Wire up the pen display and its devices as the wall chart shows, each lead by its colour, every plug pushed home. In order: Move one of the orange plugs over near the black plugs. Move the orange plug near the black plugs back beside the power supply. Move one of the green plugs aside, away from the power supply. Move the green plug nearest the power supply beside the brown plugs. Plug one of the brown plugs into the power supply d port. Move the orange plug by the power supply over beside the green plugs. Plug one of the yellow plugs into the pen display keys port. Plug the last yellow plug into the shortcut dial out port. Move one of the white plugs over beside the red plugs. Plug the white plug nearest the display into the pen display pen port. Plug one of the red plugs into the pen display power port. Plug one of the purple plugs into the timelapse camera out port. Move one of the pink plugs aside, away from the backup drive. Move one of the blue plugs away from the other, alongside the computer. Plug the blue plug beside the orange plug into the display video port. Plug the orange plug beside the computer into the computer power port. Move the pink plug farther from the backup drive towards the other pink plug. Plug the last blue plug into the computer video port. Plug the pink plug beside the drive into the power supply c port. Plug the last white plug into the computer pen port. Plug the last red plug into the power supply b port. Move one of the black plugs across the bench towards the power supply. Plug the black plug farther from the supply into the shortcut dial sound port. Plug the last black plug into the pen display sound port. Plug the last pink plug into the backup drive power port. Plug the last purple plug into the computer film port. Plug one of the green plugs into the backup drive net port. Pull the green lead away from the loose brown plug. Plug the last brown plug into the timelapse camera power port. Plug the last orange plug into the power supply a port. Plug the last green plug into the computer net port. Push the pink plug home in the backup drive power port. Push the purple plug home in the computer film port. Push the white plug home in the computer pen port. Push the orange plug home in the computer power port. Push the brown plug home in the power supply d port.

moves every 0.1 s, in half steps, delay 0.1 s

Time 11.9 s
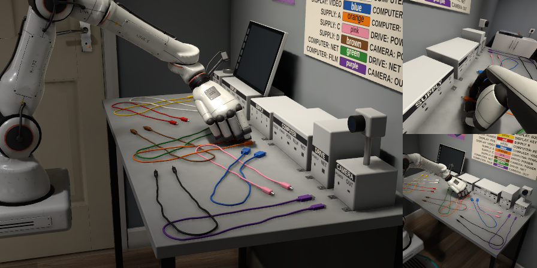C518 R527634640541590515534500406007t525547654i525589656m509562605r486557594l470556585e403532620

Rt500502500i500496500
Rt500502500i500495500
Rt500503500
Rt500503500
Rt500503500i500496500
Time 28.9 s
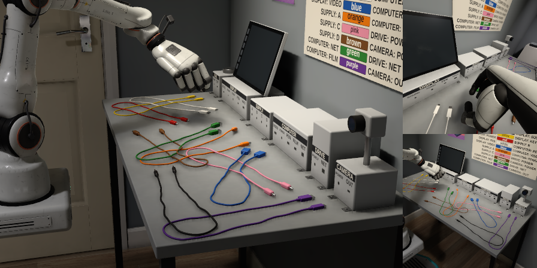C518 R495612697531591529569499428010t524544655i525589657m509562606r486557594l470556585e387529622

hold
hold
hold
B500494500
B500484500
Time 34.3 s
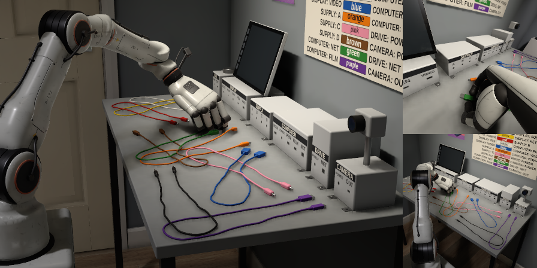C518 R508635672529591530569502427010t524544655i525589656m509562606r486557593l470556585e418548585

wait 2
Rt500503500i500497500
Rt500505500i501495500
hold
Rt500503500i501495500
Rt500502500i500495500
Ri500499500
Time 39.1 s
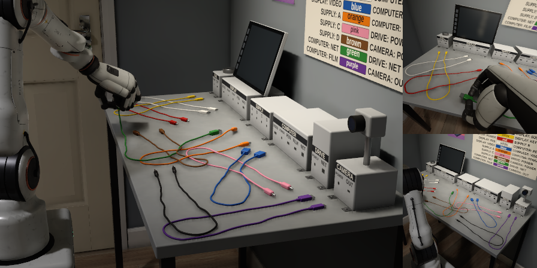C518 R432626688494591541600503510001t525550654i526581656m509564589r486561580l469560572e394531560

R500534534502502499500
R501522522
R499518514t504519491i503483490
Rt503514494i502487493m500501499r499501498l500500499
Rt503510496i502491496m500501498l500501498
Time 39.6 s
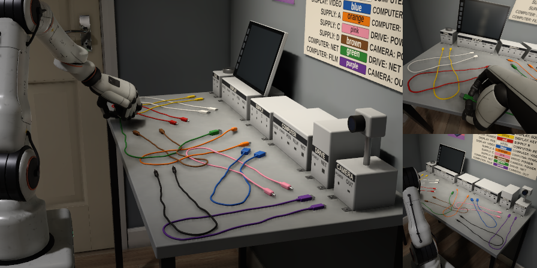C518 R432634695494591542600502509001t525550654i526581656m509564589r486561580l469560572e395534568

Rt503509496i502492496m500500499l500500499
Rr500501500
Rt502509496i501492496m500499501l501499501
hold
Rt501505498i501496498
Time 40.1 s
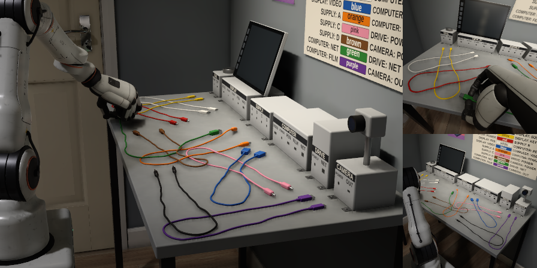C518 R432634695494591542600502509001t526550654i526581656m509564588r485562579l468560572e395534568

Rt501500500i501500500m500501499r500500499l500501500
Rt500499500i500501500
Rt500498500i500501500
Rt500498500i500502500
Rt500497500i500502500
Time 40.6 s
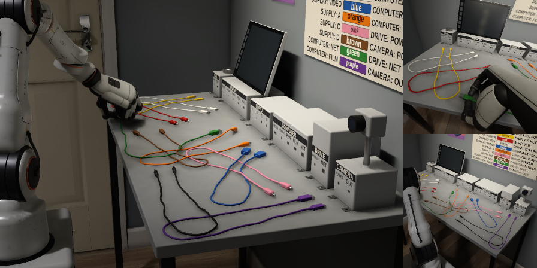C518 R432634695494591542600502509005t526548654i526583657m509565587r486562578l468560571e395534568

Rt500495500i499506499m500498507r500497505l500499502
Rt499497500m500499508r500498505l501497504
Rt499499500i499504500m500497511r500497509l501497506
Rm500498511r500499505l502497509
Rm500500508r500496506l501499505
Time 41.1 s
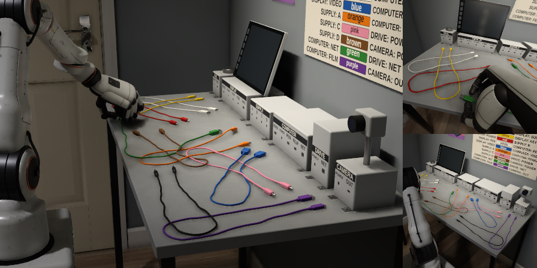C518 R432634695494591542600502509011t525544654i525589656m509562598r486558586l468557577e395534568

R501494497m500500503r500498505l500501504
R509458491500504500500m500500503l501500502
R523414483500510500500m500500502l501500502
R549412464500520500500r500501502
R575444446500532500500r500501502l500499502
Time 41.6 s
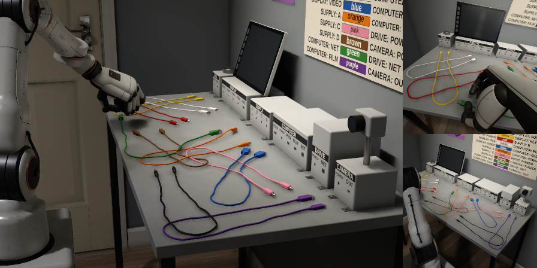C518 R436622693497590543600502503010t525544654i525589657m509561605r486556592l470557583e395532562

R593470436500538500500
R600480433499542498500
R599490431499544498500l501500500
R599496431499544498500
R600500433497542499500
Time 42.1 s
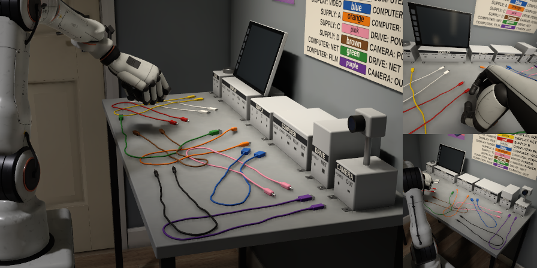C518 R462616676512590541595503467010t525544654i525589657m509562605r486557594l470556585e399531559

R602504432496544497500
R602512432498544496500
R598518433499542498500
R591522437497540499500
R578520447498534496500
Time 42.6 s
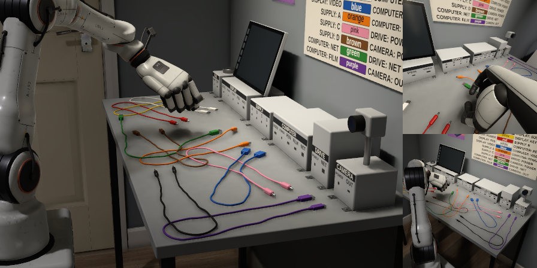C518 R490618658526591533575502434010t525544654i525589657m509562605r486557594l470556584e406534565

R559518457498526496500
R542514468499520498500
R523506483499512498500
hold
hold
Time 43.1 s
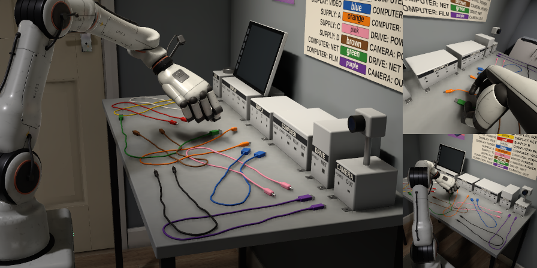C518 R502622650532591527562501421010t525544654i525589657m509562605r486557594l470556584e411536569

hold
R513528507500506500500
R523556517501510502500
R519560515501508502500
R510542506
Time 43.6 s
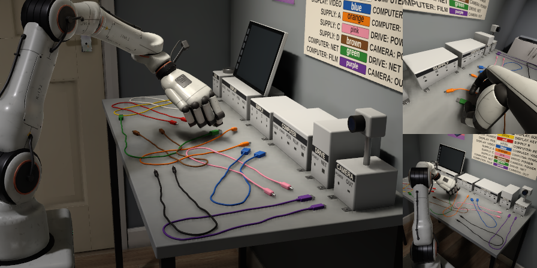C518 R505630652533591525558501419010t525544654i525589657m509562605r486557594l470556584e415541575

R502524499
R498518496502500499500
hold
R497506499
hold
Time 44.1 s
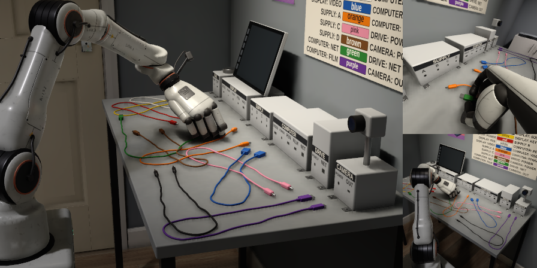C518 R506635653534591526557502418010t525544654i525589656m509562605r486557594l470556584e415542576

Rt499500501i499500501
Rt499502501i499498501
Rt499504501i500496501
hold
Rt499503500i500495500
Rt499503500i500495500
hold
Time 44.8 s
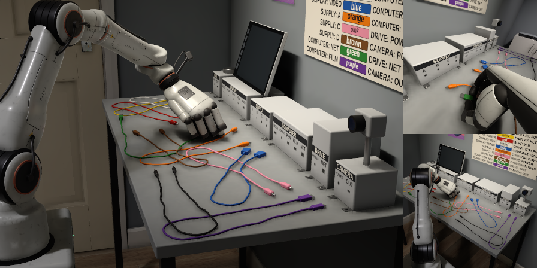C518 R506635653534591526558502418004t525548654i525584656m509562605r486557594l470556584e415542576

Rt499498500i500501500
Rt500506497i501493497m500500498r500500498l500500498
Rt501514494i503486493m500499495r500500496l500500496
Rt502520491i504481490r500500496l501500496
Ri504482490m500500495r500500496l501501496
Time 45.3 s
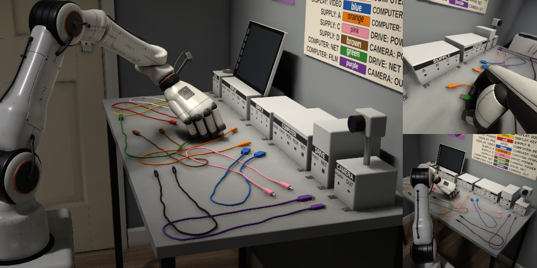C518 R506635653534591526557502418000t525550653i527581655m509561602r486557591l470556582e415542576

Rt501519491i501481489m500500495r500500496l501501496
Rt501519491i495482490r500501496
Rt502520490i493484491m500500496r500501496l500501497
Ri495483490m500500496r500501496l500501497
hold
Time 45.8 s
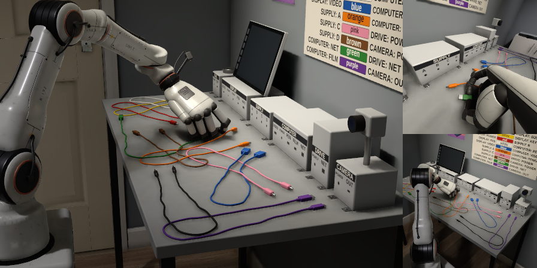C518 R506635653534591526558502418000t525551654i538579655m509561595r486557585l470557576e415542576

Rt503520490m500501496r499501497l500501497
Ri499480489
Rm500502498r499502498l500501498
R494478497500496500500
R488440499500488500500
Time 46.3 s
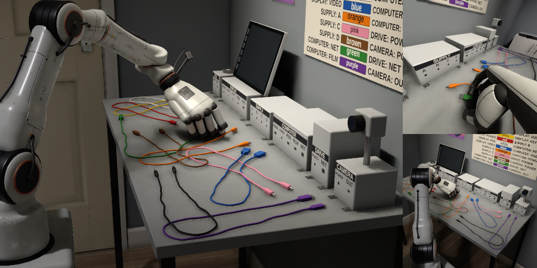C518 R506635653533591526558502418000t524551653i529581657m509563590r486559581l469559573e415541576

R480420504500478500500t503520490m500501499r500502499
R471436504500470500500
R466454505500464500500
R466462505500464500500
R463470504500464500500
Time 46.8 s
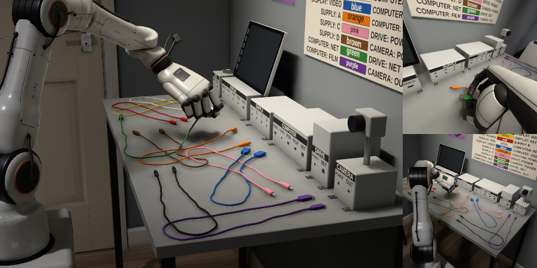C518 R499620655526591533576502436000t524551654i529581657m509564589r486561580l469559572e407533562

R460480501500464500500
R456486499501464502500
R455492497501464502500
R455496497500464500500
R454498495500462500500
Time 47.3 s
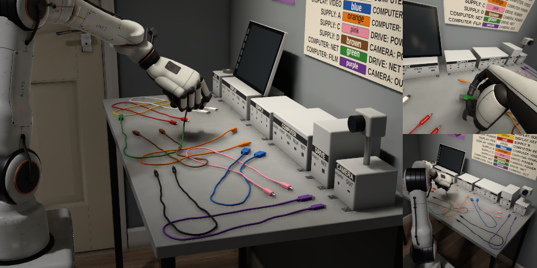C518 R487616656513591540594502465000t524551654i529581657m509564589r486561580l469559572e400529549

R454498495501462502500
R455498497501464502500
R452504503501464502500
R448514512501464502500
R444530526501464502500
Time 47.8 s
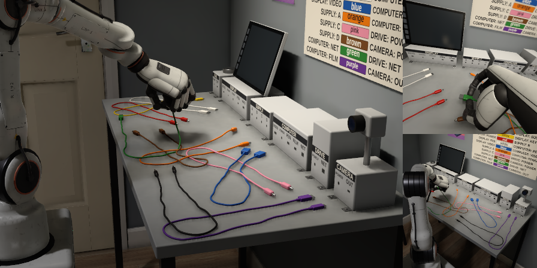C518 R473617656499591542600501499000t524551654i529581657m509564589r486561580l469559572e395527539

R439544539501466502500
R441552546501470502500
R446552547501476502500
R463544541501484502500
R480534531
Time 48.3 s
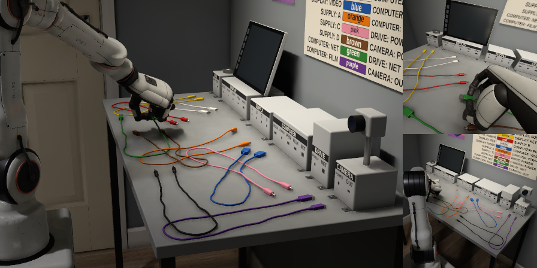C518 R457629667488591539597502526000t524551654i529581657m509564589r486561580l469559572e397528545

R490526524
R493520517t503518491i500481489r500501499
R498510508t502514494i499485492m500500498r500501498l500501499
R498504501t502510496i497490494m500501498
Rt502509496i496491495m500500499
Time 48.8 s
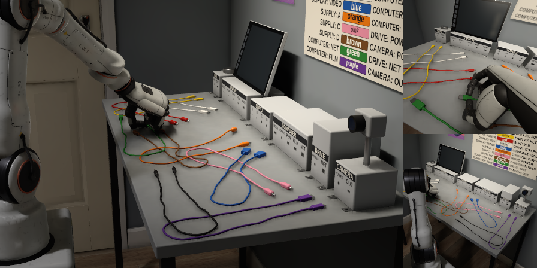C518 R455635672487591540596502527000t523551654i528581657m509564588r486561579l469560572e399529550

Rt503511495i502489494m500500501r499500500
Rt502510496i502490495
Rl501499501
hold
R502500499
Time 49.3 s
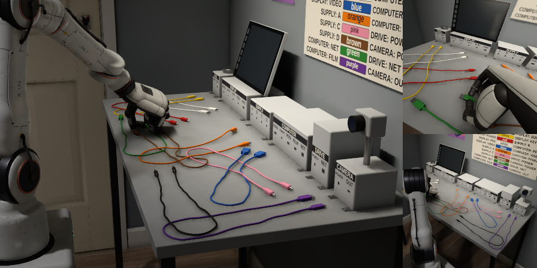C518 R455635672487591540596502527001t523550654i526581657m509564588r485561579l469559572e398529550

hold
Rt502511495i502489494
R501500497t502513494i502487493
Rt502515493i503485492
Rt501512495i502489494
R499502498t501503499i501497499
Rt500499500i500501500l500500501
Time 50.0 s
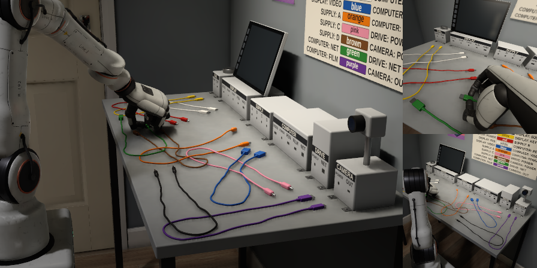C518 R455635672487591540596502527001t523550654i526581657m509564588r485561579l469559572e399529550

Rt500498500l500500501
Rt500498500i499502500l501500500
Rt500497500i499503500l501500500
Rt501494501i499508500m500499503r500499502l501499502
Rt501493501i499508500m500499508r500498506l501497504
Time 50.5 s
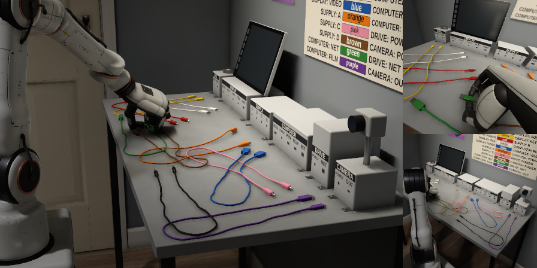C518 R455635672487591540596502527006t524547654i525584656m509564589r485561579l468559572e399529550

Rt501493501i499508500m500499508r501495507l501497508
R503490496t500497501i499503501m500500509r501498510
R508448489t500502501i500500501m500499510r500499511l501499508
R518412474t500507500i500498500m500499507r500500506
R538420443t501510497i501494497m500499500r500500499l501500500
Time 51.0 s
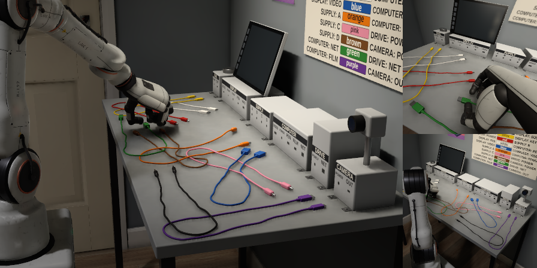C518 R457625670487591540596502527011t524544655i525590657m509562604r486557594l469555584e397528544

R556454415500498500500t500501500i500497500m500500501r500500501l501500501
R568476402t500500499i500498499m500500501r500501500l501500500
R570482399t500503499i501495499m500500498r500501497l500501498
R570486399t500499500i500499500m499500501r499500500l500500501
R569486397t500502500i500496500m500500499r500500498l500500499
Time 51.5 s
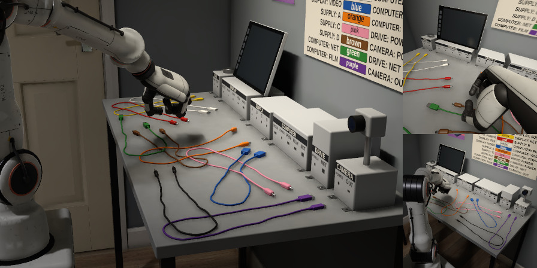C518 R475617645487590541596502528002t525550653i526584655m509562602r486558591l470556582e390527531

R570486399499500498500t499496502i499503502m500500503r500500503l500500502
R572486398r500500502l500500501
R569488399t500497501
R569488397
R569486397499498498500
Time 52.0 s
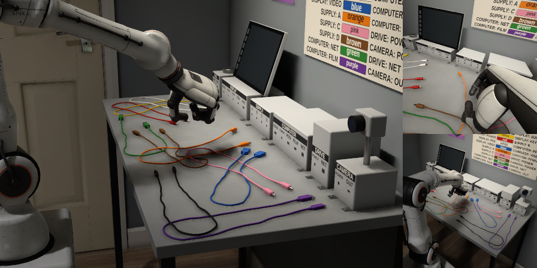C518 R494614618487590541596501528007t524546655i525587657m509562605r486557594l469556584e386527530

R563488407
R539494445
R513498482
hold
hold
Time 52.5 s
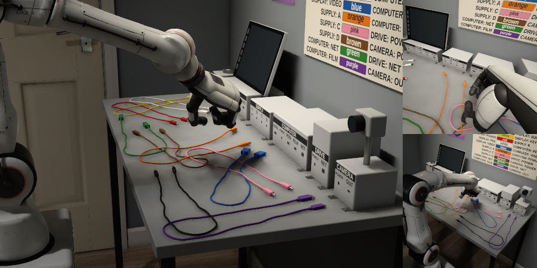C518 R503612606487590541596501529008t524546655i525587657m509562605r486557594l469556584e388527532

hold
hold
R498500501
hold
hold
